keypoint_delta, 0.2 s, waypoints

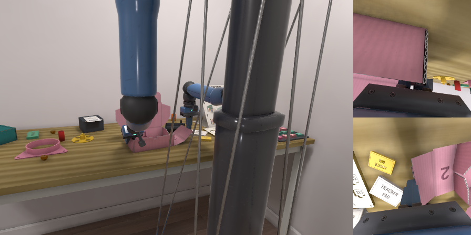R 81 347 1112, 3 100 1, -88 3 -47, 0. L -226 379 965, -32 73 61, -88 1 -47, 13. Base. Camera 1194, 1 25 97, 100 -3 0

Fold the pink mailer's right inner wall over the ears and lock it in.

R485480491499501501491500497 L502501502510500504488501491 B500500500
